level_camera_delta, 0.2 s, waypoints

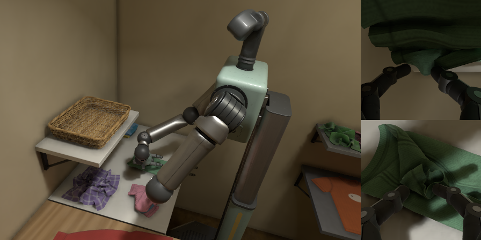R -85 992 1061, 1 82 57, 99 -10 12, 30, tips 0 -25 145, 23 102 129, 0 23 146, -23 101 131. L 121 994 1067, 18 64 74, -96 -6 28, 26, tips 0 22 144, 23 -102 130, 0 -21 146, -23 -101 130. Base. Camera 1833, 7 53 84, 99 -13 0

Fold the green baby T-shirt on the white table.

R500500500500500500499t500500500i500500501m500500500r500502498 L500500500500500500504t500502500i500499499m500498501r500499499 B500500500
